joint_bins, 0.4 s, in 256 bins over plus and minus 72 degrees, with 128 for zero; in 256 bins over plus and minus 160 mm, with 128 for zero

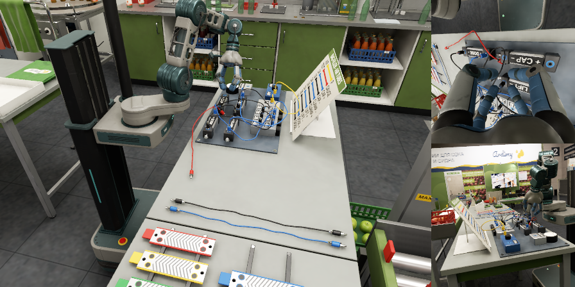R joints -23 -42 21 102 65 79 -37, 410 226 983, -4 -49 -87, 75 55 -35, 35, tips 0 -27 157, 27 0 157, 0 27 157, -27 0 157. Torso joints 568. Base. Camera 572 -1043 1584, -14 80 -59, 99 17 -1

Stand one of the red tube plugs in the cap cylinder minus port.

136 120 120 135 112 130 148 42 128 132 128 124 128 128 128 124 128 131 128 128 128 128 128 128
